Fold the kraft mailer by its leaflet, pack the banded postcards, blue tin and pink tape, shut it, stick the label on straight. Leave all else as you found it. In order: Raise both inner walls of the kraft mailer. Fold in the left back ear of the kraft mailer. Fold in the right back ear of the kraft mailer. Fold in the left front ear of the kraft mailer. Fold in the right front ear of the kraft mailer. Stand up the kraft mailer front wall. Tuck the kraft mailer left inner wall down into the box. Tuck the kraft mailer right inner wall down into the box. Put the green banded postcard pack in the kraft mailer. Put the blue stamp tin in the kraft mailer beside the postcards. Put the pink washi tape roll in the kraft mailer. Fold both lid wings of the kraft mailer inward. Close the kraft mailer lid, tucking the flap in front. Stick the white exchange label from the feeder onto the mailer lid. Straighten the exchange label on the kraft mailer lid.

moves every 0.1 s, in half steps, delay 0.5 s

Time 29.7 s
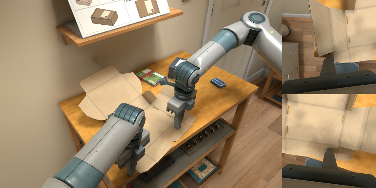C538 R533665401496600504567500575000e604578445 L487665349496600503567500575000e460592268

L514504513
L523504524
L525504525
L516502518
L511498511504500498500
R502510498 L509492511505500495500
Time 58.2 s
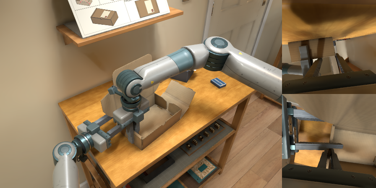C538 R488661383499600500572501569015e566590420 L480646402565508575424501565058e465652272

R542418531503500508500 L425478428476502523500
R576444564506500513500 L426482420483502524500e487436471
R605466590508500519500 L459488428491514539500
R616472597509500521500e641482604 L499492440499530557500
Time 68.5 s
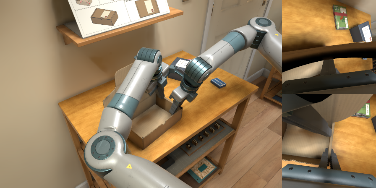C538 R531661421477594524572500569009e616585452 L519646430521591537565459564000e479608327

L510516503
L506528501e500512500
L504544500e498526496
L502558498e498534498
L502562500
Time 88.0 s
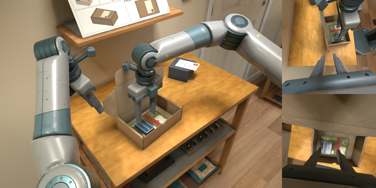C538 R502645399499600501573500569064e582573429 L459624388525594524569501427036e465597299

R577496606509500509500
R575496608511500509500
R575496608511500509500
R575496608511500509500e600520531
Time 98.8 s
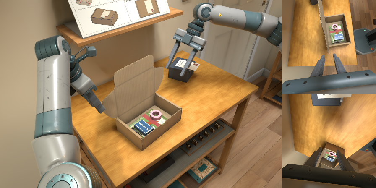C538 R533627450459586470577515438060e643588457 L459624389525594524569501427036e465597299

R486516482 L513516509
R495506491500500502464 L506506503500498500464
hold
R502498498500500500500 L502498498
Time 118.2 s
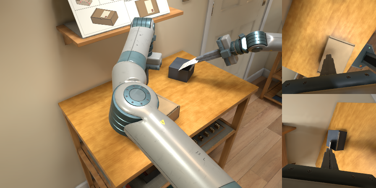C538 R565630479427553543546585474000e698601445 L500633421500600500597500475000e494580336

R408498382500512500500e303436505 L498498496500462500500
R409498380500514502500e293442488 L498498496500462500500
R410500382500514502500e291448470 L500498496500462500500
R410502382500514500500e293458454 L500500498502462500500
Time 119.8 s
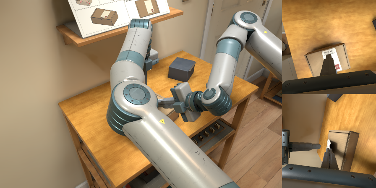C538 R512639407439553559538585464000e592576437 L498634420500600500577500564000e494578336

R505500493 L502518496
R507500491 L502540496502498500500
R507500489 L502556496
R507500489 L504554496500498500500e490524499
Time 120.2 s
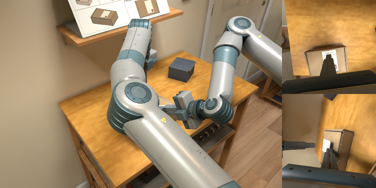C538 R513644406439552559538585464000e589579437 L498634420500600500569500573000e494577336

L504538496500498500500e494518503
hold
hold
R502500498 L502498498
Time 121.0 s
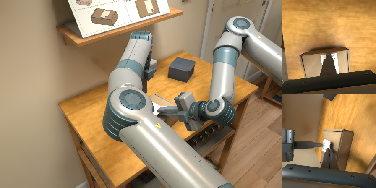C538 R515644404438552559538585464000e588579437 L498645420500600500567500574000e491582335

L502520496
L502526496
L502522496
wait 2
R502498498500500500513
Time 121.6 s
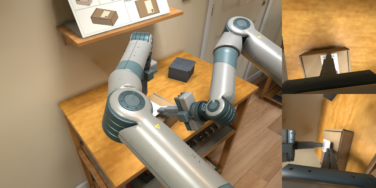C538 R515644404438552559538585464000e588579437 L498646420500600500568500573000e491582335

hold
hold
R502498498 L500506498
R504496496
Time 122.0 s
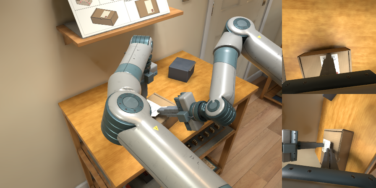C538 R515644404439553559538585464000e588579437 L498648420500600500568500573000e490584334

R518482482
R536470464498500498500e499450478
R562480440491500489500e496432466
R576506427484500482500e490448469
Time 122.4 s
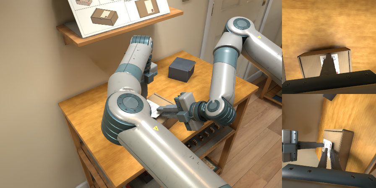C538 R515644404439552559538585464013e588580437 L498648419500600500568500573000e490584334

R556546445484500484500e480500486
R524572477
R495574505
R486556514 L504506496
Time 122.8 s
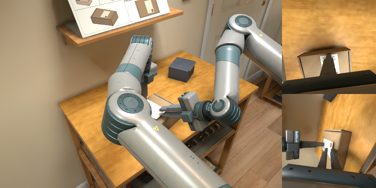C538 R519642400439553558539585463013e588577435 L498648419500600500568500573000e490584334

R487530512500500498500 L522508477
L543508457
L565510436e472488463
L578510426e473484461
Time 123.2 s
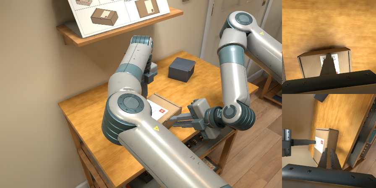C538 R527649393443562554545578457013e585573431 L498648419500600500568500573000e490584335

R498500502 L582510424e478484464
L576510429e480488468
L554508447
L529504472
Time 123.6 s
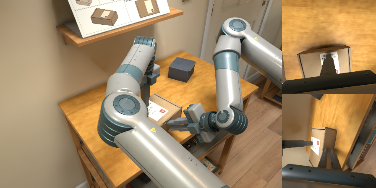C538 R525655394444563554546578457013e583579433 L502648416499600501568500573000e488583332

L502490498
L482476518496500496540
R500500500 L453470544498500498540
L433476564500500500540
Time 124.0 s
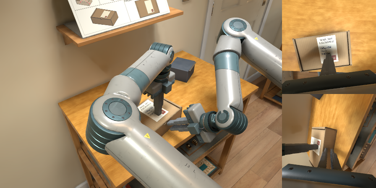C538 R525655394444563553546578457013e583579433 L514649404498600502568500573000e484579325

L420492576500500500512
L422506574
L444518553e527528541
L469524528
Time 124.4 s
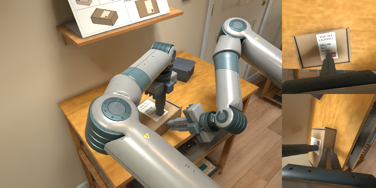C538 R525655395444563554546578457013e583579433 L514647404500600500568500573015e484578324

L489518509
L500510496
L520506478
L541508457
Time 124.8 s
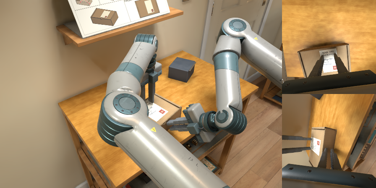C538 R525655395444563554546578457013e583579433 L501646417501600499568500573042e488582332

L563508438
L576508427e474486463
L582508424e478484464
L578508426e482486470
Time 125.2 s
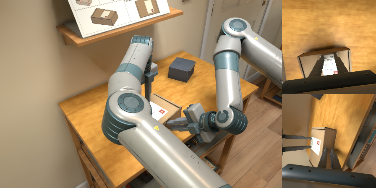C538 R525655395444563554546578457013e583579433 L499648419500600500568500573042e490584335

L556508447
L531506470
hold
hold
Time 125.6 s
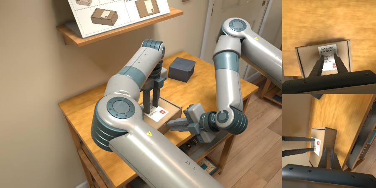C538 R525655394444563553546577457012e583579433 L508649410499600501568500573042e486581328

hold
R518486500493502489500 L501474492
R536470500485502478540 L494444487
R553456506479500474540 L481420476
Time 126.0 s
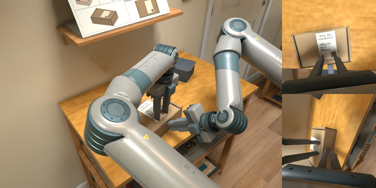C538 R525655394444563553546577457012e583579433 L516649402499600501568500573042e483578324

R558450515477500478540e604456544 L470420463500500500528
R559452525478500480500 L456430449
R556450532478500482500 L447438440e474470437
R556450534475500479500 L440444435
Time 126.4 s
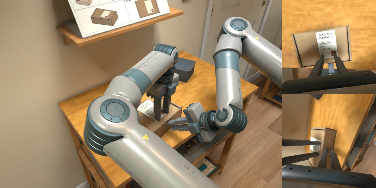C538 R526654395447566552549575455015e584579433 L517648402500600500568500573042e483578324

R554452532475500477500 L444446438
R539466522482500482500 L461462456
R519482510 L481480476
hold
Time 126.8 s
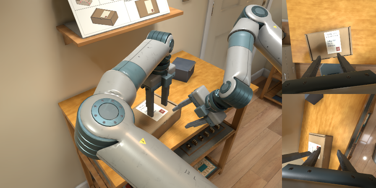C538 R536646398457579543558561446070e600571440 L511634395500600500568500573070e481572317

hold
R502500498
hold
hold
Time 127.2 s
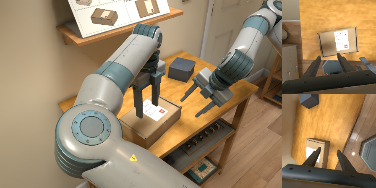C538 R544639403466589531565546439070e619568446 L502626386500600501568500573070e477568305

hold
hold
hold
hold
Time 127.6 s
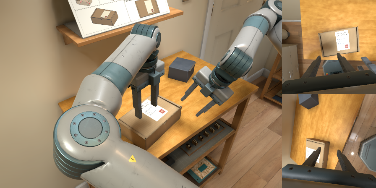C538 R544639403467589531565545439070e620568447 L502626386500600500568500573070e476568305

hold
hold
hold
hold
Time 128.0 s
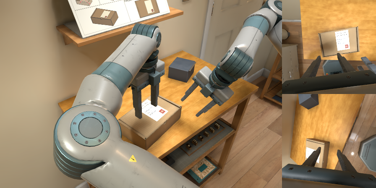C538 R544639403467589531565545439070e620568447 L502626386500600500568500573070e476568305

hold
hold
hold
hold
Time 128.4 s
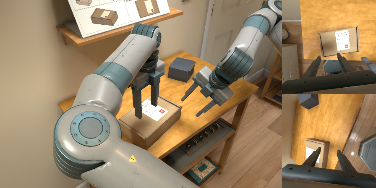C538 R545639403467589531565545439070e620568447 L502626386500600500568500573070e477568305

done
